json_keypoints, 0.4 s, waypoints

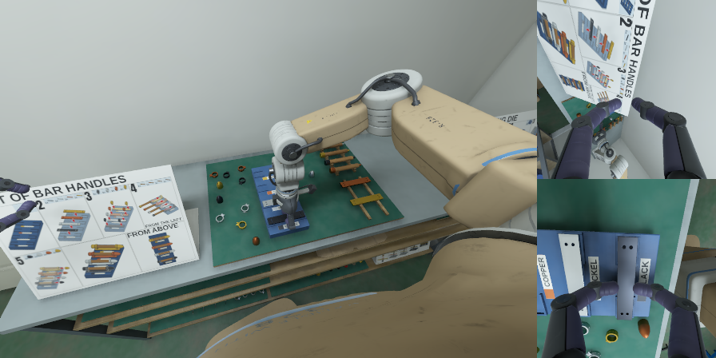R 356 -227 848, -1 -5 -100, -98 20 0, 18, tips 0 -18 130, 0 16 131. L 462 273 1130, 55 -51 -67, 77 0 64, 14, tips 0 16 146, 0 -15 147. Base. Head -26 49. Camera 89 -33 1414, 59 -29 -75, -44 -90 0
{"right": {"points": [357.6, -221.0, 967.9, 374.5, -231.3, 848.1, 337.5, -223.7, 848.2], "thumb": [0.0, -18.2, 130.2], "index": [0.0, 16.1, 130.7]}, "left": {"points": [396.8, 333.6, 1209.7, 475.5, 272.8, 1140.5, 449.4, 272.8, 1119.0], "thumb": [0.0, 15.6, 145.8], "index": [0.0, -14.8, 146.7]}, "base": [0.0, 0.0, 0.000], "head": [-0.452, 0.850]}

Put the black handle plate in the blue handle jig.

{"right": {"points": [356.8, -223.0, 963.9, 367.6, -230.0, 844.0, 344.7, -225.3, 843.9], "thumb": [0.0, -11.9, 126.9], "index": [0.0, 5.6, 125.1]}, "left": {"points": [397.1, 333.2, 1210.2, 475.7, 272.9, 1140.3, 449.6, 273.2, 1118.9], "thumb": [0.0, 15.7, 145.8], "index": [0.0, -14.6, 146.9]}, "base": [0.4, 0.3, 0.000]}
